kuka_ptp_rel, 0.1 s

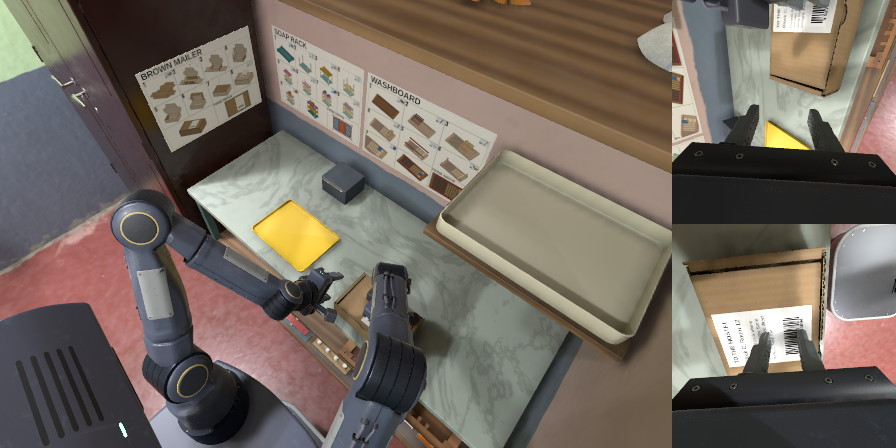R joints -29 52 -8 82 -15 56 -57, 505 -9 876, -1 0 -100, -100 -1 1, 32. L joints 9 22 36 132 74 -44 17, 455 125 957, 70 1 -71, -71 0 -70, 60. Torso joints 485. Base. Camera 125 -199 1845, 44 41 -80, 69 -73 0

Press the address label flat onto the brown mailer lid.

R: PTP_REL {A1 -0.24, A2 -1.59, A3 0.14, A4 0.12, A5 -0.01, A6 1.27, A7 -0.12}
R: GRIP(69.6)
L: PTP_REL {A1 -0.01, A2 -0.02, A3 0.01, A4 0.05, A5 -0.03, A6 -0.02, A7 0.06}
